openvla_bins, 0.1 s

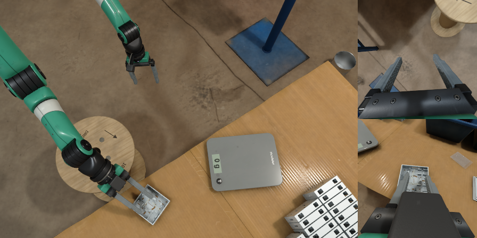R -105 245 885, 66 64 39, -58 76 -28, 41. L -133 -157 1233, 16 58 80, -98 3 17, 80. Base. Camera 1706, 0 -34 -94

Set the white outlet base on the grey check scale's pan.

126 134 125 128 128 128 117 128 128 128 128 128 128 255 128 128 128
